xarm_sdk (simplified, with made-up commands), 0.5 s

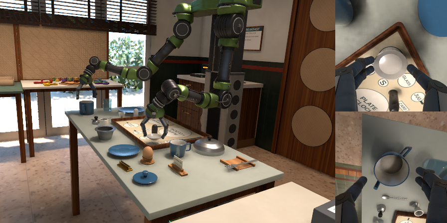R 642 -505 122, 0 0 -100, -96 -27 0, 107, tips 0 -63 146, 12 61 147, -12 61 147. L 492 214 53, 0 0 -100, 79 -61 0, 71, tips 0 44 145, 12 -44 146, -12 -44 146. Base. Camera 1059 1275 448, -50 -84 -23, -86 50 5
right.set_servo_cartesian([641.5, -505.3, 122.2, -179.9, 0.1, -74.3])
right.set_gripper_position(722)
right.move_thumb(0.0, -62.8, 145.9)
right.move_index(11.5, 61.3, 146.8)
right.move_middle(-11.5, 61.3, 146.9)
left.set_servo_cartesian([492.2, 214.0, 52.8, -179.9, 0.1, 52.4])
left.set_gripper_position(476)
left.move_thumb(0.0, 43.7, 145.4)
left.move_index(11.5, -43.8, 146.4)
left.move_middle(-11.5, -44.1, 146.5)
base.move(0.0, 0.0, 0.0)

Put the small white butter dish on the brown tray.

right.set_servo_cartesian([641.5, -505.4, 122.1, -179.9, 0.1, -74.3])
right.set_gripper_position(726)
right.move_thumb(0.0, -63.1, 145.9)
right.move_index(11.5, 61.7, 146.8)
right.move_middle(-11.5, 61.7, 146.9)
left.set_servo_cartesian([491.5, 213.7, 41.8, -179.9, 0.0, 52.9])
left.set_gripper_position(377)
left.move_thumb(0.0, 39.4, 145.3)
left.move_index(11.5, -40.8, 146.4)
left.move_middle(-11.5, -40.7, 146.4)
base.move(0.1, 0.1, 0.0)
